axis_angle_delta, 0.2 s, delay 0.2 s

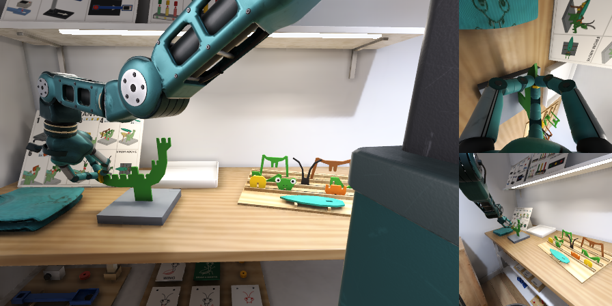R 511 432 872, 61 -22 -77, 54 -60 59, 4, tips 0 -11 149, 6 4 150, -11 6 152. Base. Camera -142 180 1073, 95 -18 -24, -19 -98 0

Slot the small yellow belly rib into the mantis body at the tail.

position: -0.4 0.1 1.2; gripper: 0.7; thumb: 0.0 -0.1 0.0; index: 0.1 0.1 0.0; middle: -0.1 0.0 0.0
base: 0.0 0.0 0.0
